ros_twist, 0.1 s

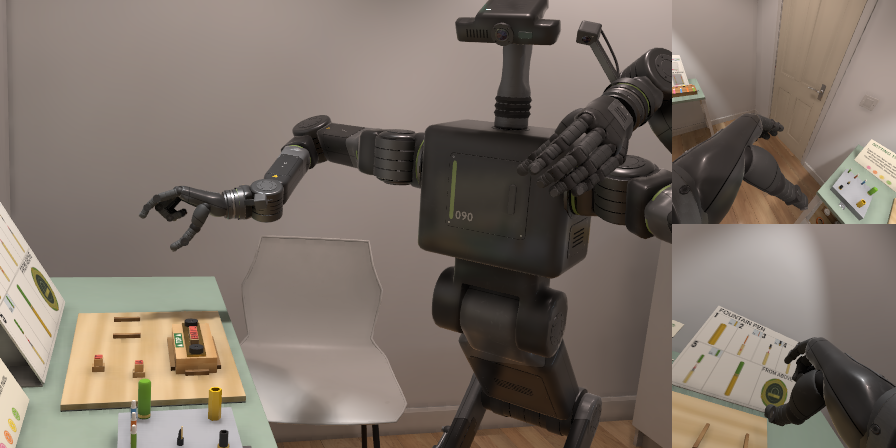R 360 -548 982, 67 -32 -67, 46 -54 71, 47, tips 15 4 124, 15 89 124, 6 43 74, -10 40 66, -21 39 59. L 466 225 1212, 43 -60 -68, -86 -50 -10, 96, tips 15 12 123, 21 -106 124, 4 -106 125, -13 -107 122, -28 -104 102. Camera 1345 561 1320, -80 -56 -21, -59 81 7

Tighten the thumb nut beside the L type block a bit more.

right_twist: {linear: {x: -0.002, y: -0.008, z: 0.002}, angular: {x: -0.05, y: -0.07, z: -0.01}}
right_gripper: {position: 0.047}
right_thumb: {thumb_x: 0.000, thumb_y: 0.000, thumb_z: 0.000}
right_index: {index_x: 0.000, index_y: 0.000, index_z: 0.000}
right_middle: {middle_x: 0.000, middle_y: 0.000, middle_z: 0.000}
right_ring: {ring_x: 0.000, ring_y: 0.000, ring_z: 0.000}
right_little: {little_x: 0.000, little_y: 0.000, little_z: 0.000}
left_twist: {linear: {x: 0.000, y: 0.000, z: 0.000}, angular: {x: 0.00, y: 0.00, z: 0.00}}
left_gripper: {position: 0.096}
left_thumb: {thumb_x: 0.000, thumb_y: 0.000, thumb_z: 0.000}
left_index: {index_x: 0.000, index_y: 0.000, index_z: 0.000}
left_middle: {middle_x: 0.000, middle_y: 0.000, middle_z: 0.000}
left_ring: {ring_x: 0.000, ring_y: 0.000, ring_z: 0.000}
left_little: {little_x: 0.000, little_y: 0.000, little_z: 0.000}
